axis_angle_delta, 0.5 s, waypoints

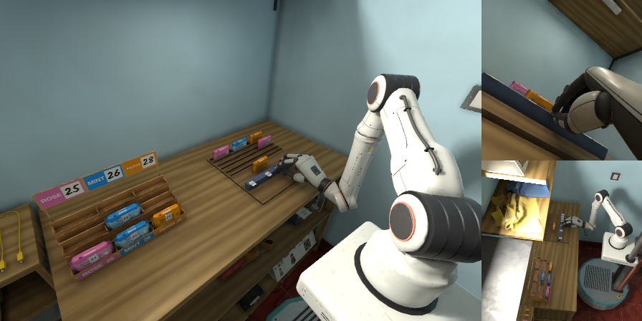R 598 -173 873, 86 10 -50, 50 6 87, 0, tips 22 58 176, 33 76 178, 9 77 177, -14 58 81, -31 58 73. Base. Camera 56 459 1493, 65 -48 -59, -57 -82 4

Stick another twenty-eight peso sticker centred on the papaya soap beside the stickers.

position: 3.0 1.8 4.2; rotation: -0.13 0.99 -0.08 3.0; thumb: 0.0 -0.1 0.0; index: 0.0 0.1 0.0; middle: 0.0 0.1 0.0; ring: 0.0 0.0 0.0; little: 0.0 0.0 0.0
base: 0.0 0.0 0.0
